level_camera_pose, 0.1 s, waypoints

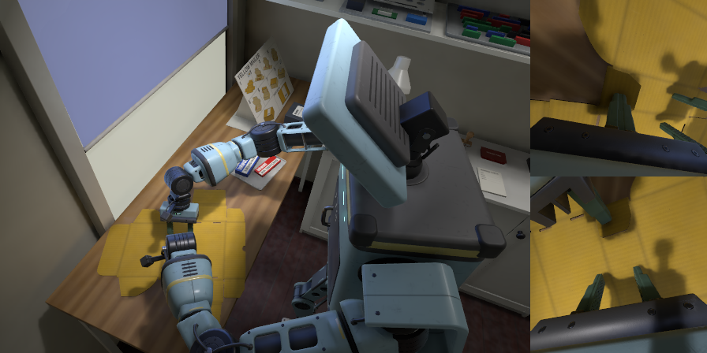R -196 958 576, -1 93 -37, -100 1 3, 50. L -194 964 469, -21 96 18, -6 -20 98, 0. Base. Camera 987, 6 74 67, 100 -8 0
R451739394499593463400501503050 L451741367479596518494480598000 B500500500

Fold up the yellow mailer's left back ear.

R451735396495593465401501516032 L452742368478596518494481598000
